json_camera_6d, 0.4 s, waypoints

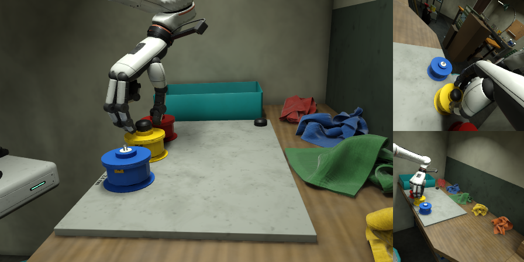R -128 -24 730, 6 95 31, -80 23 -56, 50, tips 21 31 177, 34 102 179, 9 102 178, -14 57 92, -30 56 83. Base. Camera 1095, -5 -95 -30
{"arm": {"position": [-0.128, -0.024, 0.730], "rotation": [0.601, 0.215, -0.769, -0.797, 0.230, -0.559], "gripper": 0.050, "thumb": [0.021, 0.031, 0.177], "index": [0.034, 0.102, 0.179], "middle": [0.009, 0.102, 0.178], "ring": [-0.014, 0.057, 0.092], "little": [-0.030, 0.056, 0.083]}, "base": [0.000, 0.000, 0.000]}

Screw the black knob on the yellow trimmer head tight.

{"arm": {"position": [-0.126, -0.026, 0.729], "rotation": [0.998, -0.044, -0.037, -0.022, 0.303, -0.953], "gripper": 0.051, "thumb": [0.022, 0.031, 0.177], "index": [0.034, 0.102, 0.179], "middle": [0.009, 0.102, 0.178], "ring": [-0.014, 0.057, 0.094], "little": [-0.030, 0.056, 0.084]}, "base": [0.000, 0.000, 0.000]}
